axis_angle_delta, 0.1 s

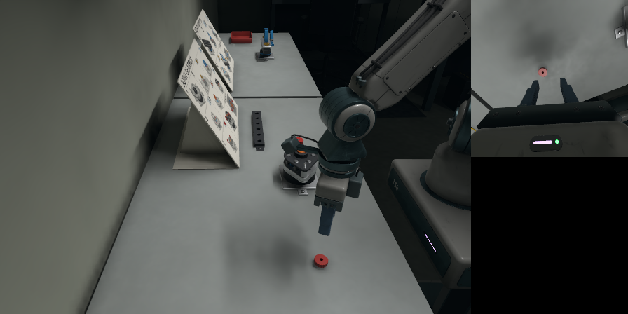R 411 166 104, 0 0 -100, -37 -93 0, 43. Camera 572 650 563, 2 -84 -55, -100 -2 -1

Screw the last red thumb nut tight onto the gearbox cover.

position: 0.0 1.9 -4.3; rotation: 0.06 -0.04 1.00 8.6
